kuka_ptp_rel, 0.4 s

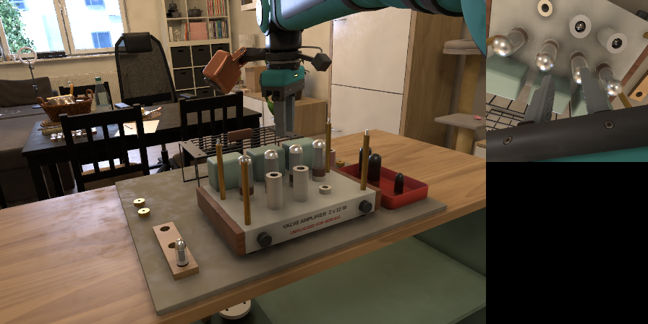R joints 37 3 91 0 86 -51, 561 -382 213, 0 0 -100, -24 97 0, 33. Camera 146 176 399, 65 -67 -35, -73 -68 -6

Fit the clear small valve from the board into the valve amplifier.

PTP_REL {A1 -7.63, A2 -3.92, A3 5.87, A4 0.09, A5 -2.34, A6 14.35}
